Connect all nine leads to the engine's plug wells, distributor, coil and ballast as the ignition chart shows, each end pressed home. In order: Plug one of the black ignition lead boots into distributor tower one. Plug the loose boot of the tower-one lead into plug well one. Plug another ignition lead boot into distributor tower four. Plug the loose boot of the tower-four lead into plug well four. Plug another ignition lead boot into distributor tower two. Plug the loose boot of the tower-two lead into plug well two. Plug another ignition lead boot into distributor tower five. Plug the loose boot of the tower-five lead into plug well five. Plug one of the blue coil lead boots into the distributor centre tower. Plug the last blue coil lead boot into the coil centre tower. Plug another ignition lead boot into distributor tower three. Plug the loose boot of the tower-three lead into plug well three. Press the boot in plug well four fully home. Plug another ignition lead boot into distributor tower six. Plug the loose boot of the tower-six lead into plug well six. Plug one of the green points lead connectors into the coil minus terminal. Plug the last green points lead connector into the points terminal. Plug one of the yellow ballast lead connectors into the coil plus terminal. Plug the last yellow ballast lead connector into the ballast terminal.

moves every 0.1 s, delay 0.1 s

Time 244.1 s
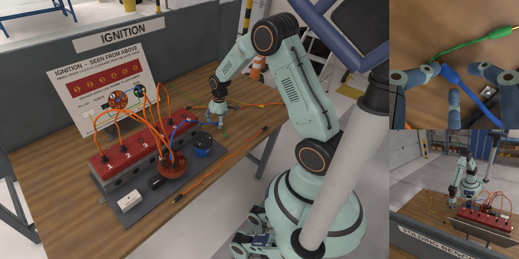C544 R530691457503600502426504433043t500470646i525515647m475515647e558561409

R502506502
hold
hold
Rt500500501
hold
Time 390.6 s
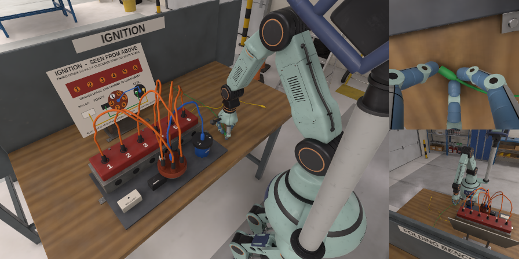C544 R540693442500600502497498600022t500467646i511506647m490506647e561555403

hold
Ri496497499m502499499
Ri495496498m504499498
Rt500500499i494495497m504499497
Ri494495496m505499497
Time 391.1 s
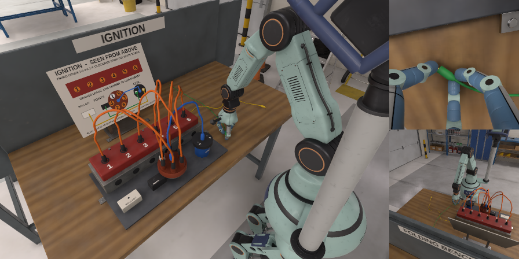C544 R540693442500600502497498600018t500466647i508504647m492504647e561555403

Rt500501498m506499497
Rt500502499i495497497
hold
Rt500501501i502503501m498500501
Rt500501502
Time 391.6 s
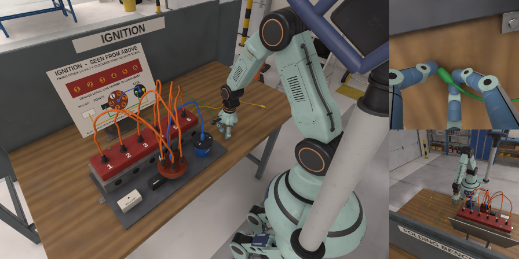C544 R540693442500600502497498600014t500466646i505501646m495504646e561555403

R500500501498500500500t500502503
R500500502491500499500t500502501
R501501503484500499500t500501500m501499500
R500502504482500500500t500500498m502498500
R500501503482500500500t500496498i499499500
